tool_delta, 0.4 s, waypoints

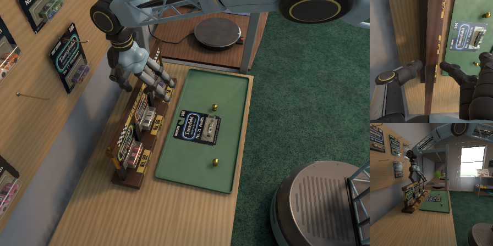R -168 693 625, 7 100 -1, 97 -7 -22, 39, tips 0 -33 175, 30 109 169, 0 29 178, -30 108 169. Base. Camera 1700, -2 82 57, 100 2 0

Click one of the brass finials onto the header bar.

R523531460505509487506t500498500i500515489m500503500r500515488
